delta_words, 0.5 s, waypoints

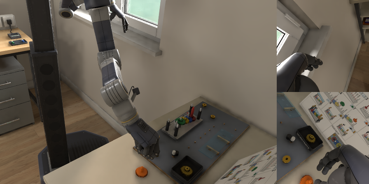R 67 575 549, 0 100 0, 91 0 -41, 16, tips 15 31 124, 24 63 126, 7 62 125, -10 40 66, -22 39 60. L -107 418 1398, -17 98 -1, -98 -17 -7, 96, tips 15 12 123, 21 -106 124, 4 -106 125, -13 -107 122, -28 -104 102. Base. Camera 671, 4 53 85, 100 -8 0

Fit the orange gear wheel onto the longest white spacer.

R left 4 down 64 near 6 cw 1 close 1t500500500i500500499m500500501r500500501l501500501 L right 0 B500500500
